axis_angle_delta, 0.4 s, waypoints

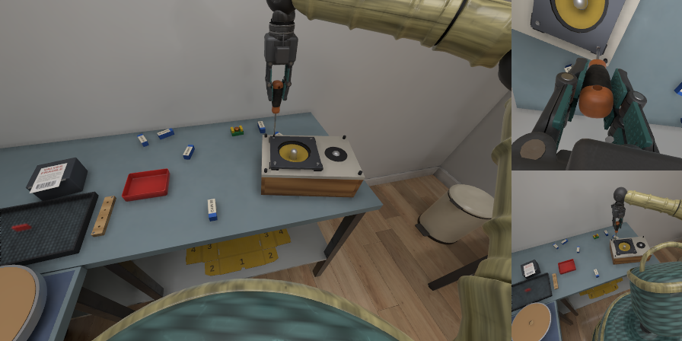R 736 -26 292, -1 0 -100, -12 99 0, 31. Base. Head 3 46. Camera 130 4 568, 69 4 -72, 6 -100 0

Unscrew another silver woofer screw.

position: 0.0 0.0 0.5; rotation: 0.06 0.03 -1.00 5.7; gripper: 2.1
base: 0.0 0.0 0.0
